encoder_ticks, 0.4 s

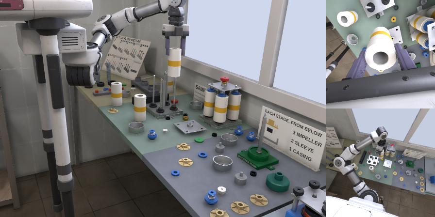R joints -59 110 64 102 63 109 47, 667 17 343, 0 -2 -100, 98 -18 0, 57. Torso joints 664. Base. Camera -38 -1109 588, 47 80 -36, 87 -49 4
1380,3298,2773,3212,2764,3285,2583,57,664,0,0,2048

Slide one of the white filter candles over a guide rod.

1323,3305,2805,3084,2815,3309,2778,52,664,0,0,2048
